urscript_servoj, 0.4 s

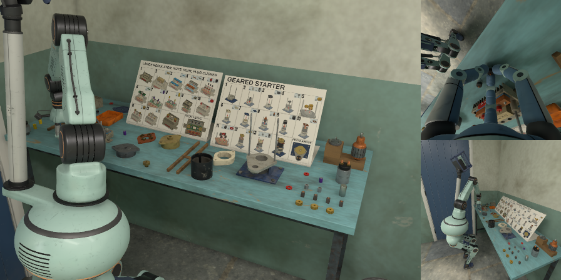R joints -53 28 106 -13 41 50, 269 384 18, 0 0 -100, 98 20 0, 8, tips 0 -13 147, 10 6 147, -10 6 147. Torso joints 181. Base. Camera -873 -811 783, 81 38 -44, 43 -90 1
servoj([-0.9183, 0.4886, 1.8481, -0.2291, 0.7079, 0.8796])
rq_move(240)
set_thumb([0.000, -0.013, 0.147])
set_index([0.010, 0.006, 0.147])
set_middle([-0.010, 0.006, 0.147])
set_torso([0.181])
set_base([0.000, 0.000, 0.0000])

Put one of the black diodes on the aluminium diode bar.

servoj([-0.9198, 0.4789, 1.8475, -0.2267, 0.7177, 0.8777])
rq_move(255)
set_thumb([0.000, -0.005, 0.143])
set_index([0.000, 0.000, 0.141])
set_middle([0.000, -0.001, 0.141])
set_base([0.000, 0.000, 0.0005])
